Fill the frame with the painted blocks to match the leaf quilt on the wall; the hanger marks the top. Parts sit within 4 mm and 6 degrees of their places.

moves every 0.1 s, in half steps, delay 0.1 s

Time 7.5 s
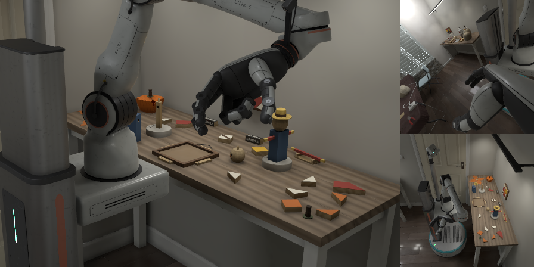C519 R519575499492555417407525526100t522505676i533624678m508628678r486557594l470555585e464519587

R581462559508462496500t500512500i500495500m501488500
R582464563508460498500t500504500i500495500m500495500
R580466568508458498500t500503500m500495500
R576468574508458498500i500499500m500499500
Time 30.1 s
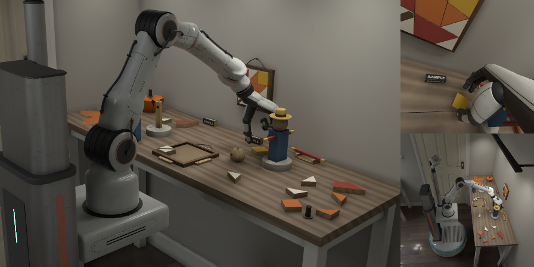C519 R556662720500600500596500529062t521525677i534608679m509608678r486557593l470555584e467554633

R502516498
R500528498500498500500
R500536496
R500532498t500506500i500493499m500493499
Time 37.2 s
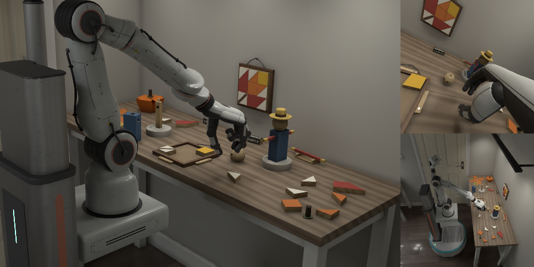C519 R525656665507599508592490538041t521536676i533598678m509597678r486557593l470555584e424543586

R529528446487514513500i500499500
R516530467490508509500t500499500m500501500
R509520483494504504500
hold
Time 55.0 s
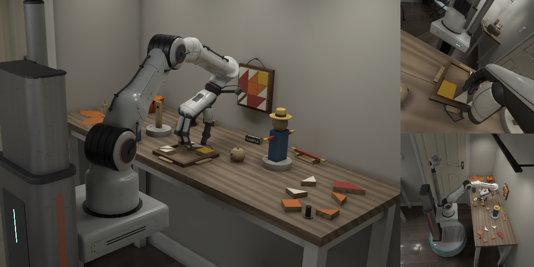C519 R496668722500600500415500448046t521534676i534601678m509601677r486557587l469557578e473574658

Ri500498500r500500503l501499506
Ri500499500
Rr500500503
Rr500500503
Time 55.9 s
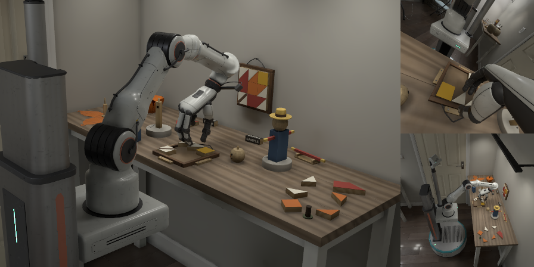C519 R496662720501600503415503448040t521537676i534598678m509598677r486557592l470555584e471567652

R516460423523490485500t500498501i500499501m500500501r500500502l500500501
R521466411523490481500t500502500i500499500m500499500r500501500
R527472402521488479500t500497500r500500501l500500501
R534476392517486477500
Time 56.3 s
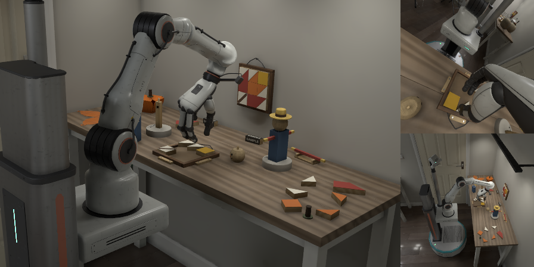C519 R501654704513597522421524444039t522538676i534597678m509598678r486557593l470555584e460550629

R544480387511484475500
R550484387505486474500
R556488389499486474500
R562492394491486476500
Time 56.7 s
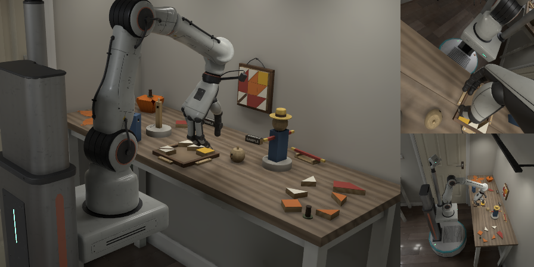C519 R512650681528590533434543439041t521535676i534597678m509597677r486557594l470555585e448543609

R569494402483488479500
R575496408479490483500
R581498411475490489500
R589500413472488496500
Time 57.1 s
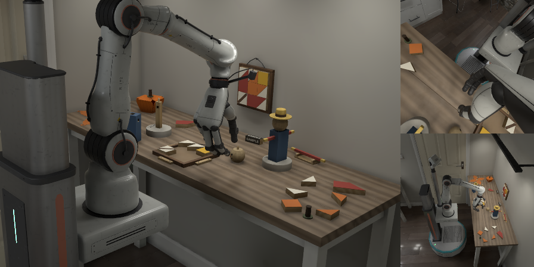C519 R527650659537589528447545428041t521535676i534597678m509597677r486557594l470555585e446542605

R594504421470488500500
R600508426472488508500
R606510428473486516500
R608516434475486521500
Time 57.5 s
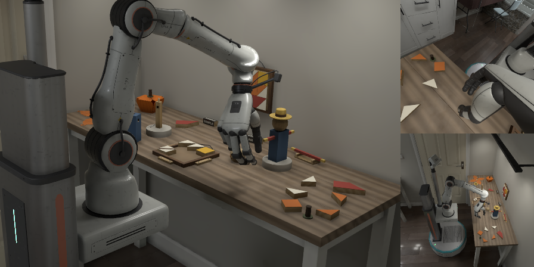C519 R547651642531594515454529416041t521535676i534597678m509597677r486557594l470555585e461545612

R609522440477486525500
R601530450481488527500
R586534461485490527500
R559536475491492521500
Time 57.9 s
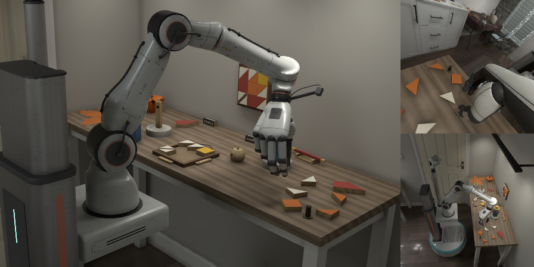C519 R568656630509599504460507409041t521535676i534597678m509597677r486557594l470555585e486558619

R533534486495496514500
R514520493
hold
hold
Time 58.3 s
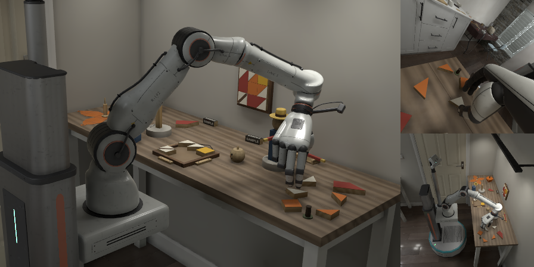C519 R574662626499600501462500407041t521535676i534597678m509597677r486557594l470555585e493564621

hold
hold
hold
R498500502
hold
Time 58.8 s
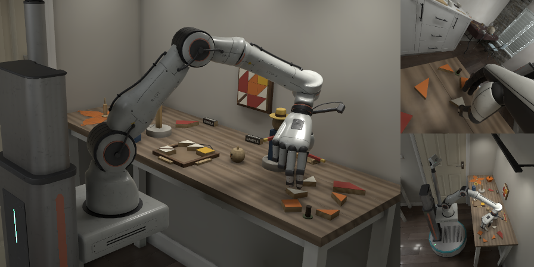C519 R574662627500600501462501407041t521535676i534597678m509597677r486557594l470555585e493564621

hold
hold
R498510500
R498524500
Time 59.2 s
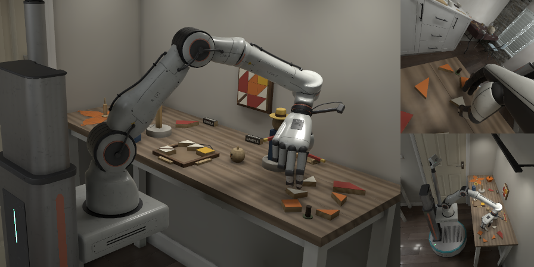C519 R574663627500600501462501407041t521535676i534597678m509597677r486557594l470555585e493564621

R498532500
R498532498t500502500i500498500m500498500
R496526500t500508500i500493500m500493500
R498518500t500511500i500489500m500489500
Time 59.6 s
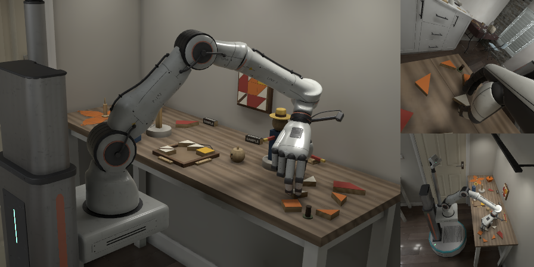C519 R574670627500600500462500407037t522537676i534595678m509595677r486557594l470555585e495566622

Rt500511500i500489500m500489500
R498500498t500503500i500497500m500498500
R498498498t500502499i499501499r500500499l500500499
Rt501506498i499500499m500500499r500500496l501500496
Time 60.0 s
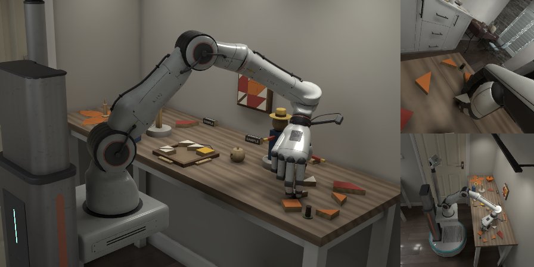C519 R574671627500600501462501407024t521544677i534589678m509589678r486557594l470555585e495566622

Rt501509497i499497499m500497498
Rr500500496l501501496
R498494500t500508498i499494499m500495498r500500496l501501496
R498474500r500500496
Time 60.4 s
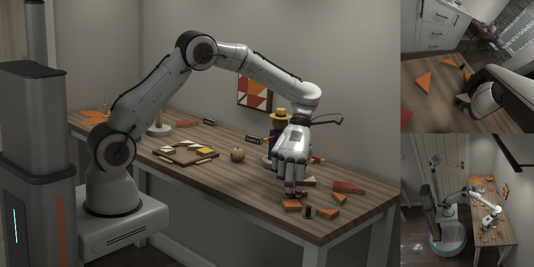C519 R574671627500600501462500407022t522546676i533589678m509589677r486557588l470556580e495566622

R494450504500498496500r500501496l501501497
R471440520503496482500r500501496l500501497
R448446535508494469500r499501496l500501497
R427452552510492463500
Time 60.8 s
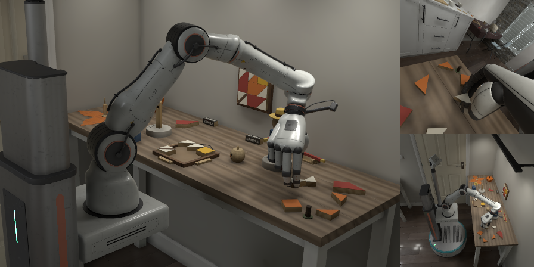C519 R569660631513599504465508407022t521545676i533588678m509588677r486558583l470558575e482556620

R415462563512490465500r499501497l500501497
R406470571514488469500
R400476576515488475500
R398484580515486483500r500502499l500501499
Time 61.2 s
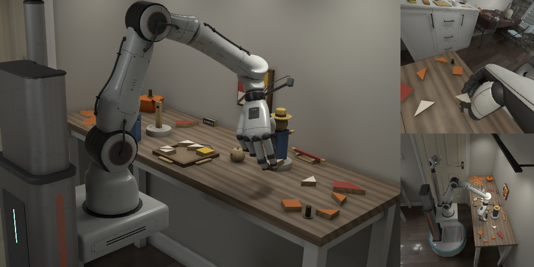C519 R551653647536592515477524406022t521545676i533588678m509588677r486558581l469559573e457545613

R400488582514484491500
R400492582512484499500
R404496582508486508500r499502499
R407500583503486514500
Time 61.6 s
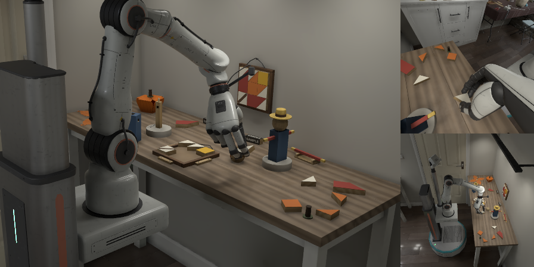C519 R529651665538589526489532406022t521545676i533588678m509588677r486560580l469559572e446542608

R407502587495484520500
R411508587487484527500
R413516589482484531500
R421524583476486531500
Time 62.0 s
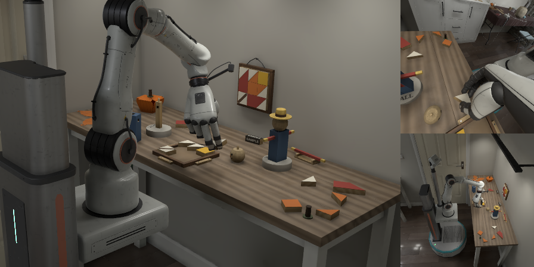C519 R508653684520596521495522403022t521545676i533588678m509588677r485561579l469560572e449545620

R430532576472488530500
R447538559475492525500
R468542538481494519500
R483534519487496511500
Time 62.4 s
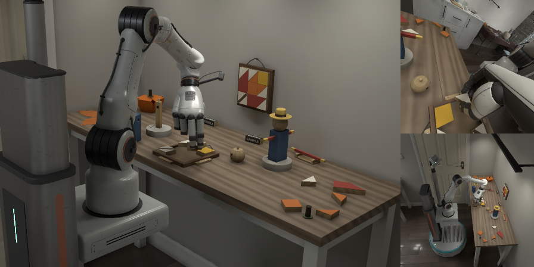C519 R495661696502600502499502400022t521545676i533588678m509588677r485561579l469560572e455554640

hold
hold
R502498496
R502500498502500502500
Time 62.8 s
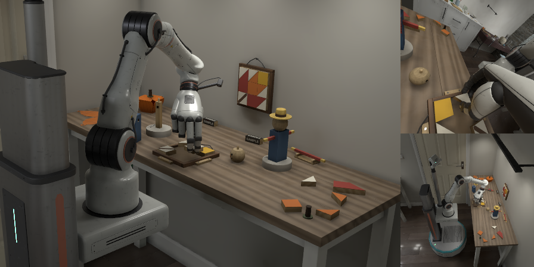C519 R494663697500600500499500400022t521545676i533588678m509588677r485561579l469560572e456556643

hold
hold
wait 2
R502498496
hold
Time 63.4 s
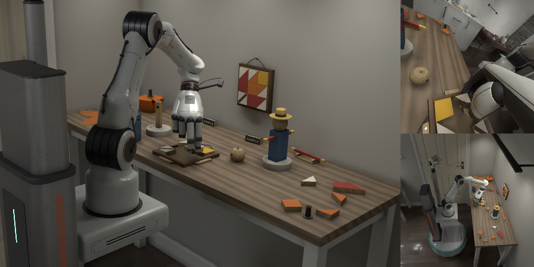C519 R494663697500600500499500400022t521545676i533588678m509588677r485561579l469560572e456556643

hold
hold
R500498496500502500500
R500502496500504500500
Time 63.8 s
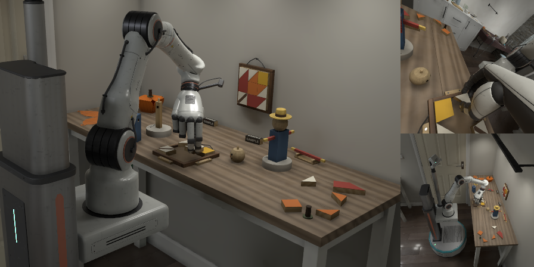C519 R495663696500600500499500400022t521545676i533588678m509588677r485561579l469560572e456556643

R500506498500504500500
R500508498
R500508498
R500510498
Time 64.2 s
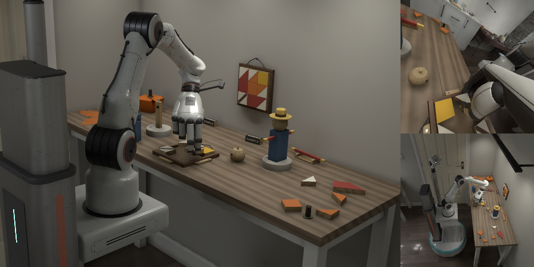C519 R495665696500600500497500400022t521545676i533588678m509588677r485561579l469560572e457556644

R500510498
R500508496
R500506496
R502504498
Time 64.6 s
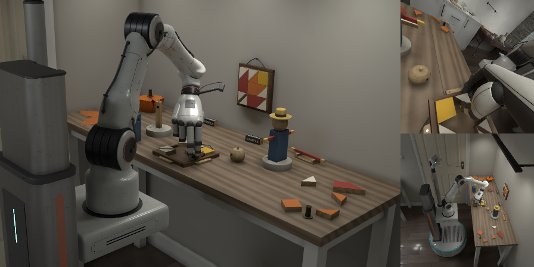C519 R495667696500600500497500400022t521545676i533588678m509588677r485561579l469560572e457557644

R506502500
R510500499
hold
hold
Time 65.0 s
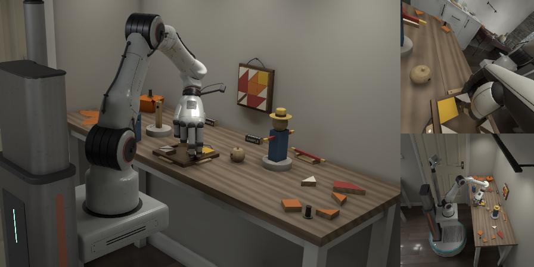C519 R496668697500600500497500400022t521545676i533588678m509588677r485561579l469560572e458557645

hold
hold
R502498498t501506499i500496499m500497500
Rt500502500i500499500m500499500
Rt500499500i500501500m500501500
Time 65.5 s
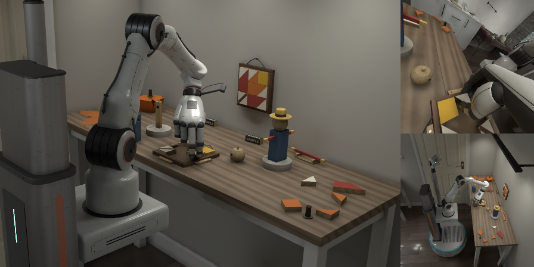C519 R496668697500600500497500400022t521545676i534588678m509588678r485561579l469560572e458557645

Rt500499500i500502500m500501499
Rt500498500i500502500m500502500
Rt500498500i500503500m500502500
Rt500497500m500503500
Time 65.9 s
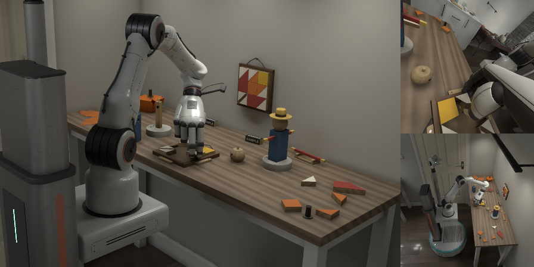C519 R496668697500600500497500400027t521543676i534591678m509591677r485561579l469560572e458557645

Rt500498500
Ri500501500m500501500r500499501l500499501
Rt500499500i500501500r500499502l500499502
R500494496m500501500r501497509l500497507
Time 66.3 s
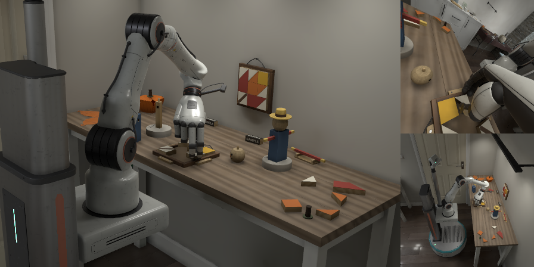C519 R496668697500600500497500400031t521541676i534593678m509593677r485560580l468559573e458557645

R500474496502500498500t500498500r501498506l500498505
R502454492506498496500l501498508
R511448473515492489500m500500501r500498505l502499506
R521450451525488483500t501498501i500502500m500502501
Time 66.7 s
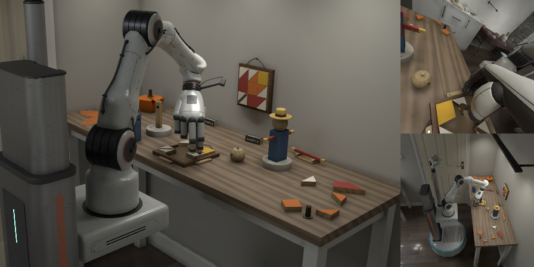C519 R498660695504600506500506400033t521539676i534593678m509594677r486557588l469556582e454552637

R532454434527484476500t501496500i500504500m500504500
R548462423524480469500i500504500r500500503l500500501
R559472419518478467500l500500501
R573478416510476463500t500499500r500501502
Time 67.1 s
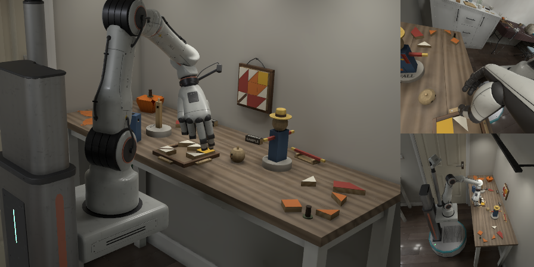C519 R509652680522594527518523404041t522535676i534597678m509597678r486556593l470556584e444542610

R584482421500478464500
R594488429490478469500
R601492438483480475500
R609496444479482481500
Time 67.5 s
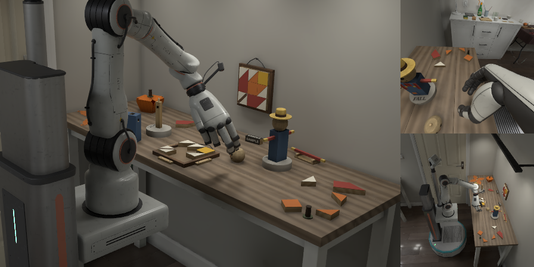C519 R529649665537588529539514409041t521535676i534598678m509598677r486557593l470556585e439541600

R614500454475482489500
R616502459472482498500
R618504465472482504500
R624508469475482511500
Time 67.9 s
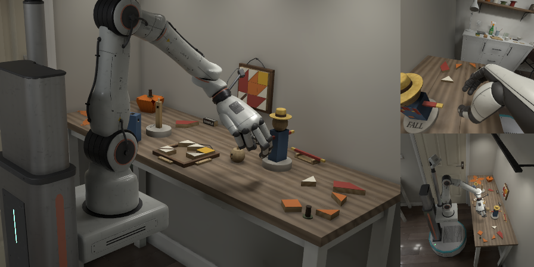C519 R554650656534592519553498415041t521535676i534598678m509598677r486557594l470556585e447542607

R625514475475482517500
R623518479477482521500
R615522483479484523500
R601528488483486525500
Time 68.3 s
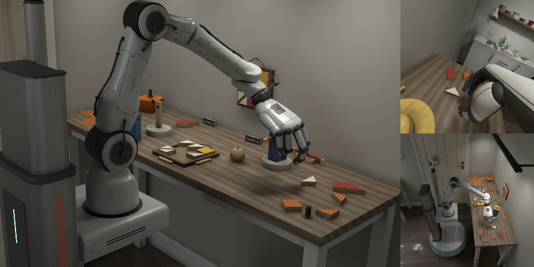C519 R578654651515599507565495424041t521535676i534598678m509598677r486557594l470556585e466548617

R578532492487488523500
R552536493493492516500
R528528496497496510500
hold
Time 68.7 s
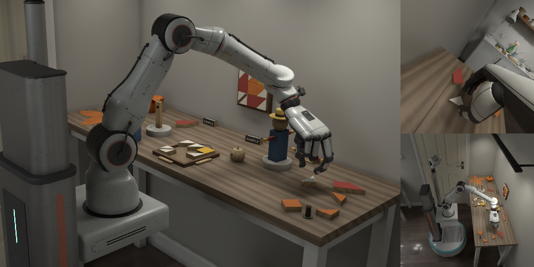C519 R590661650500600501570501429041t521535676i534598678m509598677r486557594l470556585e481556622

R500502500
hold
hold
hold
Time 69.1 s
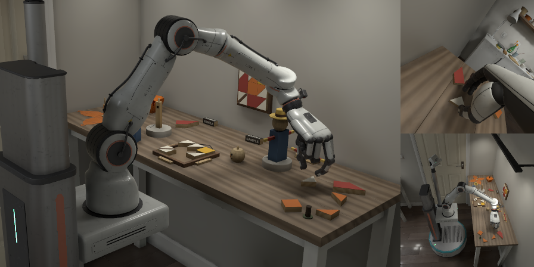C519 R590661650500600501570500429041t521535676i534598678m509598677r486557594l470556585e481556622

hold
R498498500
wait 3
R498512500
R498526500
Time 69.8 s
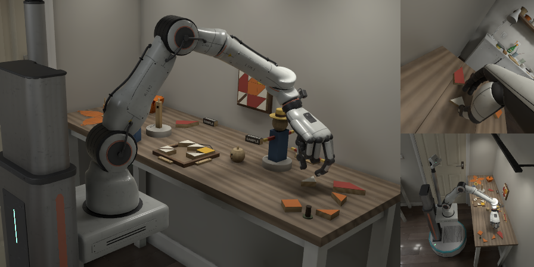C519 R590662650500600501570500429041t521535676i534598678m509598677r486557594l470556585e481556623

R498534500
R500534500t500503500i500497500m500498500
R500528498t500508500i500491500m500492500
R498518498t500512500i500487500m500489500
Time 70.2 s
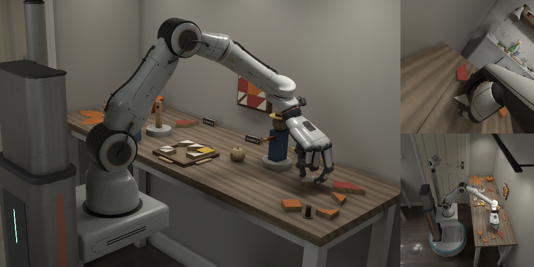C519 R590670650500600501570500429036t522538677i534594678m509595678r486557594l470556585e484558624

R498508498t500511500i500488500m500489500
Rt500509500i500494500m500495500
Rt500501499i499499499m500500499
R498500500t501505497i499497498m499499498r499501498l501500498
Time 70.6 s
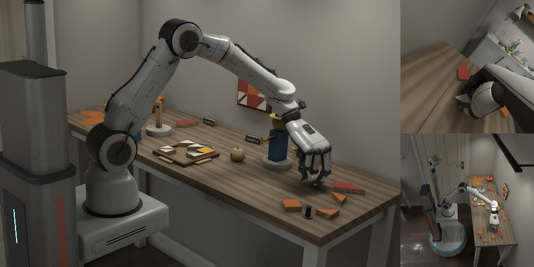C519 R590671650500600501570500429022t521544678i534587679m509588678r486557594l470556585e484559624

Rt501509496i499495497m499496497r500500496l501500496
Rt501510497r500500496
R498494498i499495499m500496499r500500496l501501496
R498474498r500500496l501501496
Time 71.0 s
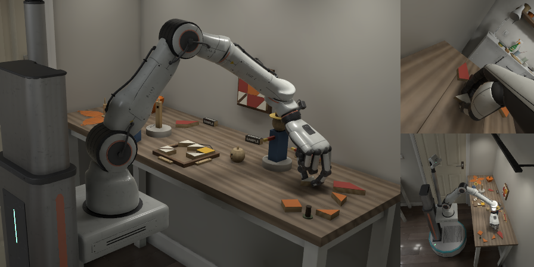C519 R590671650500600501570500429021t522545676i534586678m508588677r486557589l470556581e484559624

R490452499500500496500r500500496
R460442500505506484500i499494498r500501496l500501497
R424444502511512473500r500501496l500501497
R394454504514514469500
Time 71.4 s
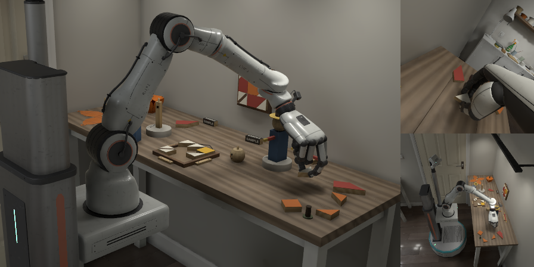C519 R582660650512599504567495426021t522545676i534586678m508588677r486558584l470558576e472551620

R382466507516516471500r499501496l500501497
R376478509519520477500
R370480511521522481500
R371486515521520487500r500502499l500501498
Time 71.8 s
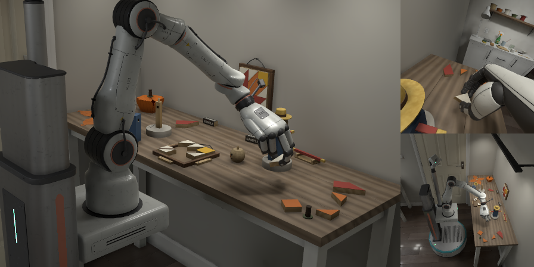C519 R557654653533593515555494416021t521545676i534586678m508588677r486558581l469559573e450543609

R373490519524520493500
R377492525524520499500
R380494531524520507500r499502499
R382496539521520517500
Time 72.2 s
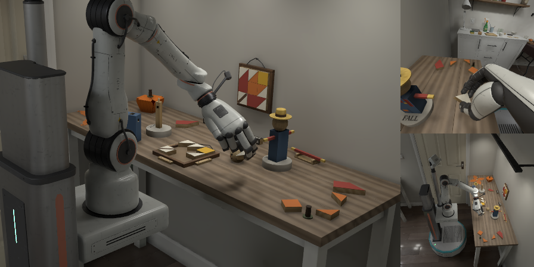C519 R530651659541588525541507409021t521545676i534586678m508588677r486560580l469560572e438541598

R384500547517522523500
R391502556512522531500
R396508566506522538500
R406514575496524542500
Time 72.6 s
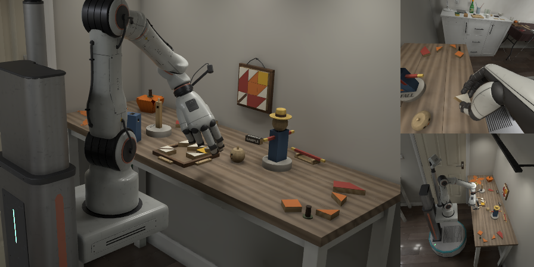C519 R506652670529592527522521405021t521545676i534586678m508588677r485561579l469560572e439541600

R416520579486526543500
R434528574478522539500
R450534565474518534500
R467540548477514523500
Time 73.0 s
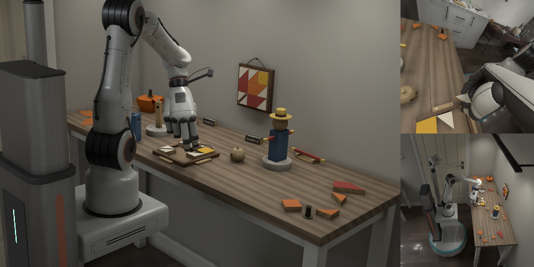C519 R489657684507599508500508400021t521545676i534586678m508588677r485561579l469560572e448546626

R484540529483508515500
R493526512493502510500
R498510504
R500500498502500502500
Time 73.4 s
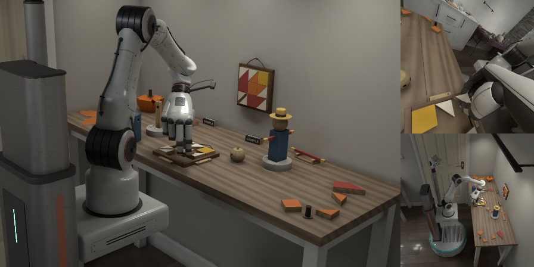C519 R486663688500600499496499400021t521545676i534586678m508588677r485561579l469560572e452551636

hold
hold
R502502498502498500500
R504504498500496500500
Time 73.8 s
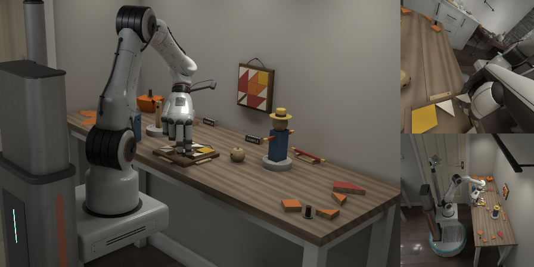C519 R487664688500600500496500400021t521545676i534586678m508588677r485561579l469560572e452551636

R502506498
R500510498
R500510498
R500510498
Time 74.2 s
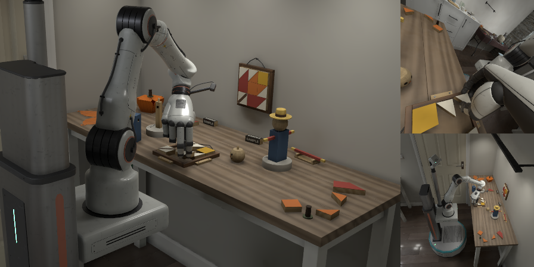C519 R487666688500600499497499400021t521545676i534586678m508588677r485561579l469560572e452552637

R500510498
R500508498
R500506498
R502502494502498500500
